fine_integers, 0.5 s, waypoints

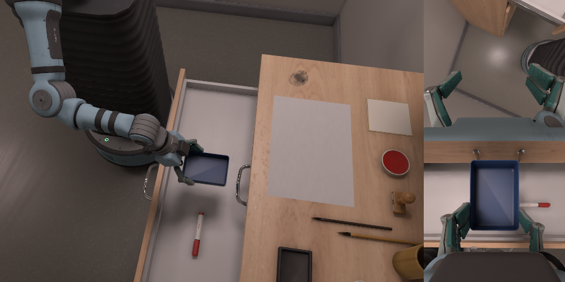R 429 -489 176, 47 1 -88, 0 -100 -1, 89. L 546 219 313, 15 -20 -97, -90 -43 -5, 120. Camera 520 -839 1108, -5 42 -90, 99 14 1
42918,-48896,17590,-30391,47,-7514,8919,54644,21897,31260,25566,-16337,3588,11999

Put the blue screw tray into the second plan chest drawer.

42759,-49849,17063,-30535,96,-7569,7940,54610,21944,31272,25567,-16339,3590,12000
